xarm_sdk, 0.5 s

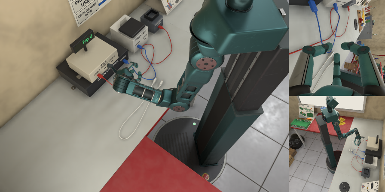R 313 -247 916, -52 -70 -49, -81 21 55, 26, tips 0 -22 153, 18 11 153, -19 11 153. Base. Camera 306 487 1918, -2 -50 -87, -100 9 -3
arm.set_servo_cartesian([313.5, -246.7, 915.6, 131.6, -42.4, -67.4])
arm.set_gripper_position(152)
arm.move_thumb(0.0, -21.5, 152.8)
arm.move_index(18.5, 10.7, 152.7)
arm.move_middle(-18.7, 10.8, 152.6)
base.move(0.0, 0.0, 0.0)

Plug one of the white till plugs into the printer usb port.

arm.set_servo_cartesian([311.4, -237.3, 904.6, 145.9, -43.6, -88.9])
arm.set_gripper_position(151)
arm.move_thumb(0.0, -21.6, 152.8)
arm.move_index(18.7, 10.5, 152.7)
arm.move_middle(-18.5, 11.4, 152.6)
